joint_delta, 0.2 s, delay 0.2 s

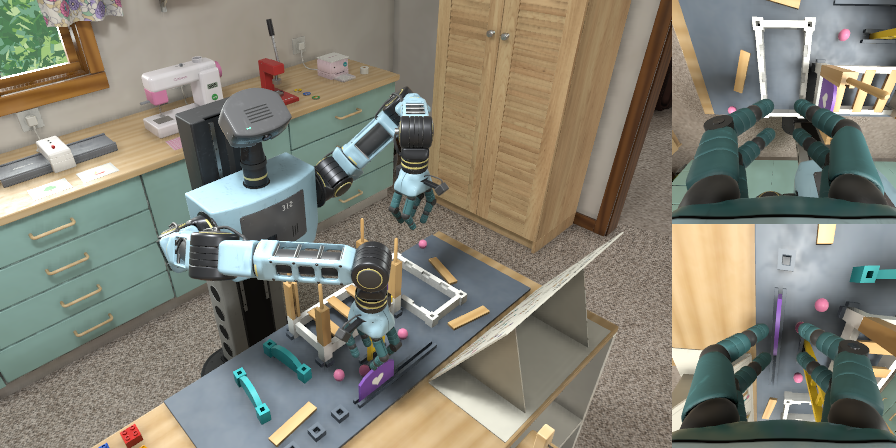R joints 121 12 -117 57 -54 92 32, 563 -96 124, -1 -1 -100, -99 -11 1, 30, tips 19 -23 131, 19 23 131, -19 23 131, -19 -23 131. L joints 152 42 -120 98 -46 100 -42, 405 198 230, 0 0 -100, 0 -100 0, 20, tips 19 18 131, 19 -18 131, -19 -18 131, -19 18 131. Torso joints 445. Base. Camera 1069 -591 923, -63 53 -57, 66 75 -4

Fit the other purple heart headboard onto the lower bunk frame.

R484476491473501480560501t500500500i500501499m500501499r500500500 L490595463523432508437501t500499499i500500500m500500500r500501500 B500500500
